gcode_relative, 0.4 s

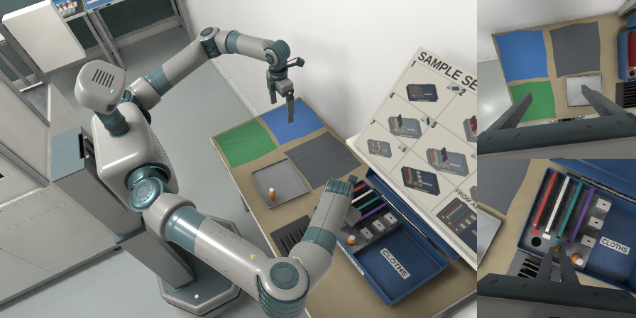R 598 -425 89, 16 5 -99, 30 -96 0, 17. L 630 29 269, 0 0 -100, 0 -100 0, 128. Base. Camera 239 -775 1078, 13 63 -77, 90 -40 -18

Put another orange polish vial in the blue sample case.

T1 G91 G1 X0.3 Y-0.7 Z-10.0 A0.0 B0.0 C0.0 S10.9
